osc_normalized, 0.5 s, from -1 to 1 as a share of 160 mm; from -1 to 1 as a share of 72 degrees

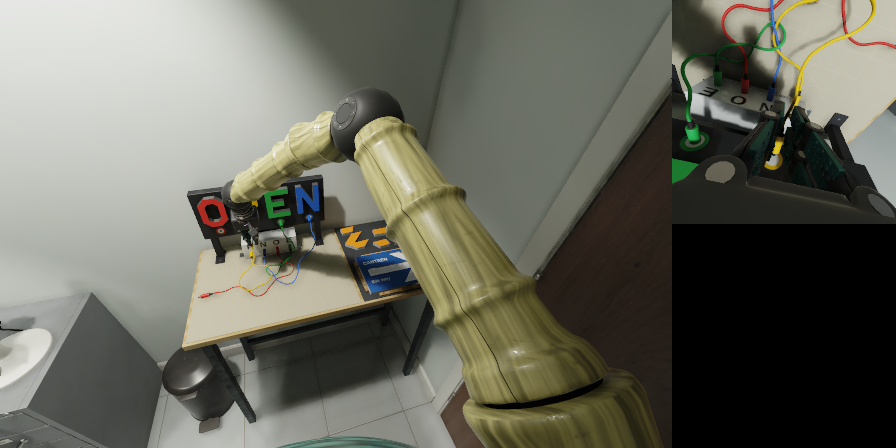R 886 187 134, 29 4 -96, -12 99 0, 11. Camera 136 -13 757, 78 -11 -62, -14 -99 0

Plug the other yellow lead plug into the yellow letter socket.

[0.092, 0.013, -0.008, 0.001, 0.007, -0.007, 1.00]
